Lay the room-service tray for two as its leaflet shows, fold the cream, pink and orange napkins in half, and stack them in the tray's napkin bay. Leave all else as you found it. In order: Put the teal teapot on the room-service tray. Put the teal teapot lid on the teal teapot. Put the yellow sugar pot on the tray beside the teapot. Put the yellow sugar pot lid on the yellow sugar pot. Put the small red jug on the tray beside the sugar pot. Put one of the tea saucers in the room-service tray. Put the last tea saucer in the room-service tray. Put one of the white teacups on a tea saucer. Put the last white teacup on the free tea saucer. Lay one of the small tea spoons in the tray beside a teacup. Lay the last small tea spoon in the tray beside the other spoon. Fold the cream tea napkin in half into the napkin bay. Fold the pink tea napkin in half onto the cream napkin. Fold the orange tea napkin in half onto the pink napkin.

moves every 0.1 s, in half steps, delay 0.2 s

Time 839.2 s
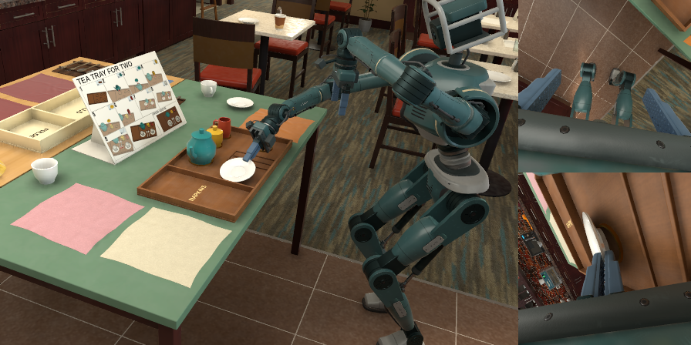C529 R506690607452556432532583546003e587649694 L576638612500600499495501600110e607593546

R505518505
R505520505
R503520505
hold
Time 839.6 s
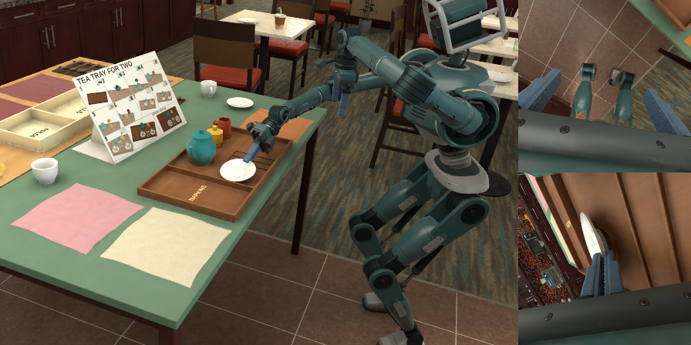C529 R507691607452555432532584545004e588651695 L576638612500600499495501600110e607593546

hold
R502512502
hold
R500500500500500500500
hold
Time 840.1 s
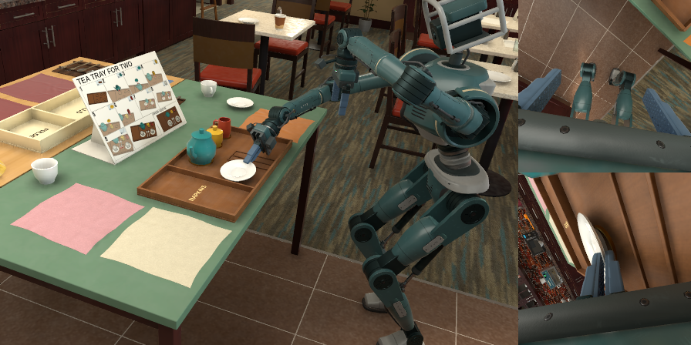C529 R507692608452555432531584545004e588651695 L576638612500600499495501600110e607593546

hold
hold
R500500500500500500500
hold
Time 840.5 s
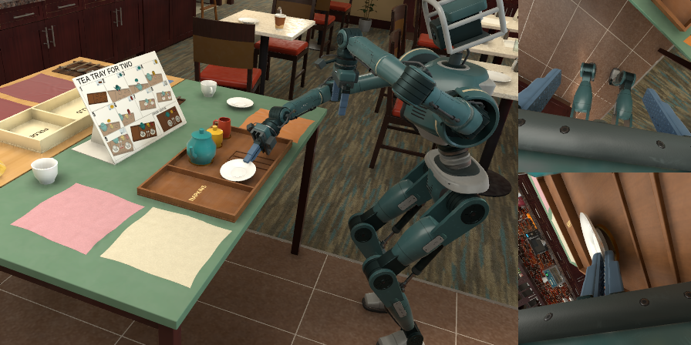C529 R507691607451553431531585544004e588651696 L576638612500600499495501600110e607593546

hold
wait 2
R500506502503500496510
R502514502507500493500
R501518504509500494500
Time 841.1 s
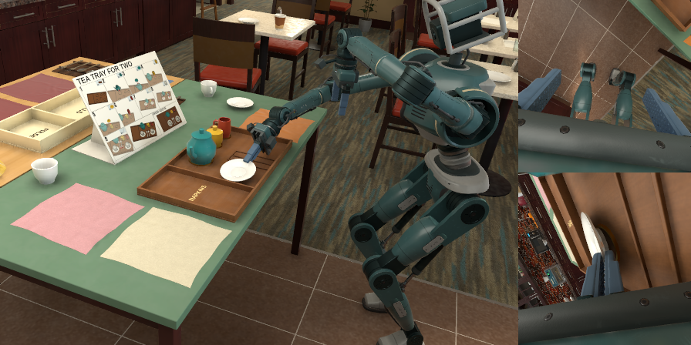C529 R507691607451553430530585543004e588652696 L576638612500600499495501600110e607593546

hold
R500500500502500498506
R500498498
hold
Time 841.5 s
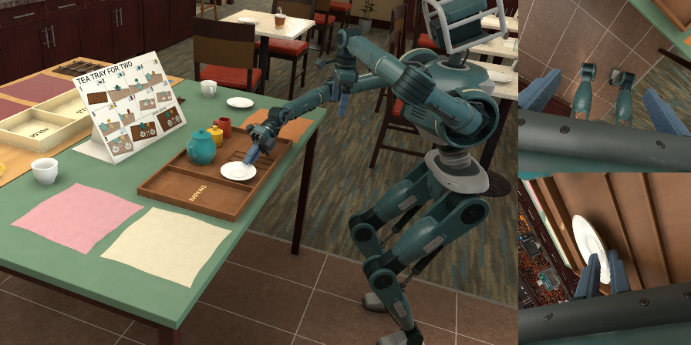C529 R507693608453557433533582547014e588651695 L576638612500600499495501600110e607593546

hold
R500500498500500500507
hold
R498500500
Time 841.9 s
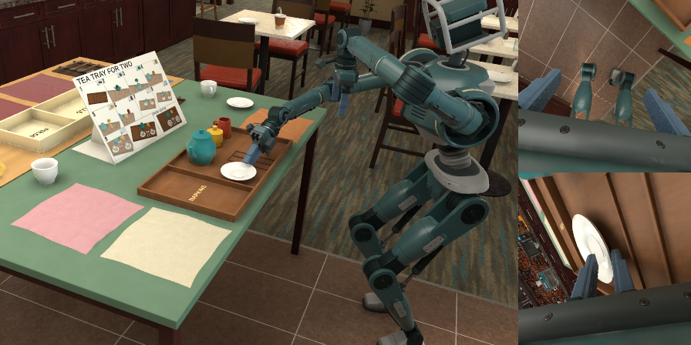C529 R507693608453558433533582547020e588651694 L576638612500600499495501600110e607593546

R498500500
hold
hold
hold
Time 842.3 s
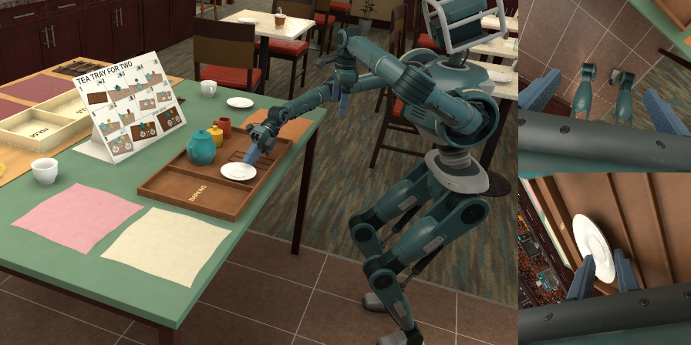C529 R507693607453558433533582547027e588651694 L576638612500600499495501600110e607593546

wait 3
R502502500
hold
hold
R503498505
R506498509
R508496512
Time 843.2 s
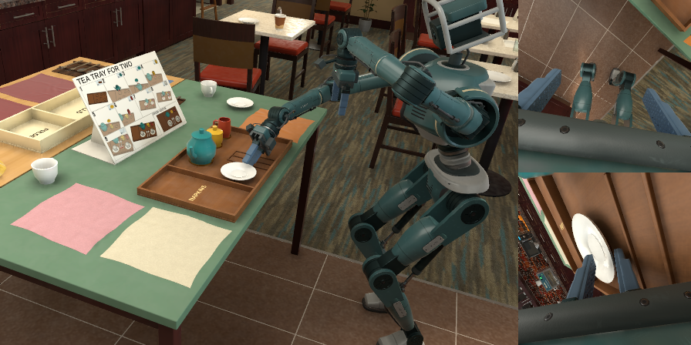C529 R507693608453558433533582547027e588651695 L576638612500600499495501600110e607593546

R509494514
R510494512
R506498509
R503498505
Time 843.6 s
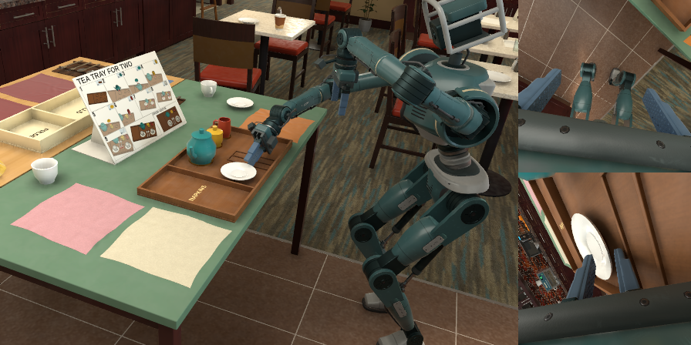C529 R509692610453558433533582547027e588650700 L576638612500600499495501600110e607593546

hold
hold
hold
R503492505
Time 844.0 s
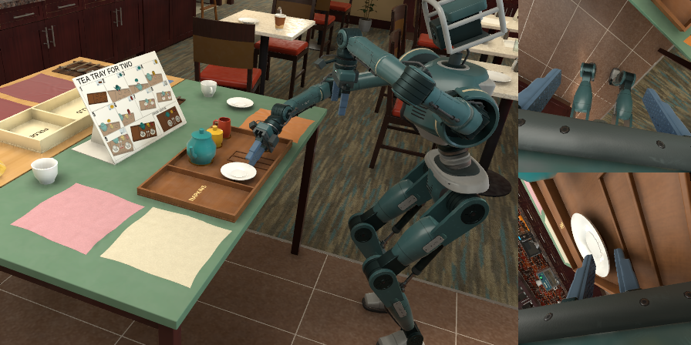C529 R510692611453558433533582547027e588650701 L576638612500600499495501600110e607593546

R508482510
R513468519
R519456528
R525446540
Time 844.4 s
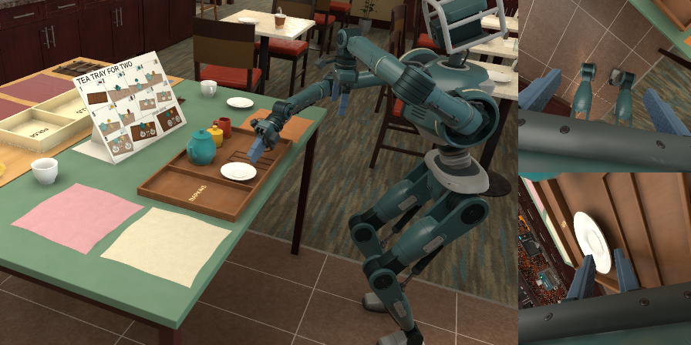C529 R511689613453558433533582547027e588649703 L576638612500600499495501600110e607593546

R526442552
R526452566500506500500
R523468580500514500500
R517484589500516500500
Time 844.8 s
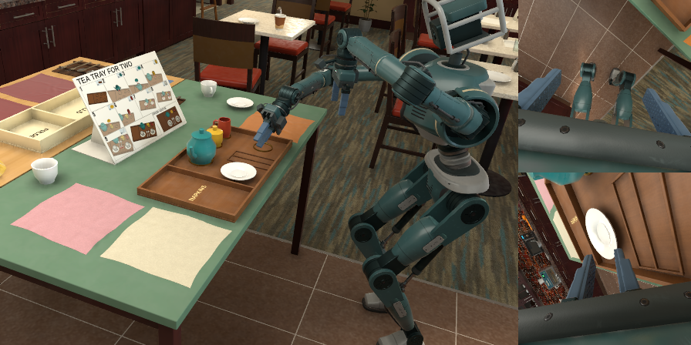C529 R517677625451557434534582546027e590641720 L576638612500600499495501600110e607593546

R514496593500516500500
R515502591498516500500
R513500590498516500500
R512498592500516500500
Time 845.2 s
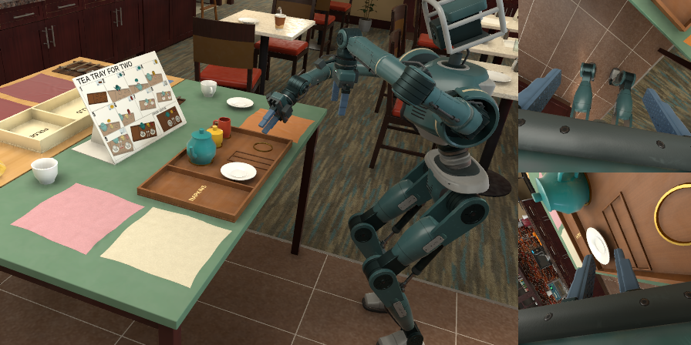C529 R520675643444557440539582542027e595640733 L576638612500600499495501600110e607593546

R514500593500516500500
R514500593500518500500
R514500593500518500500
R514500593500516500500
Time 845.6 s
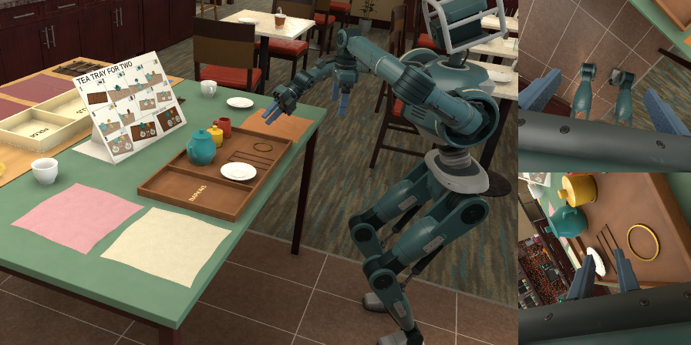C529 R523674663437557447543582537027e605640747 L576638612500600499495501600110e607593546

R514500593500516500500
R514500593500516500500e555482542
R514500593500516500500
R514500595500518500500
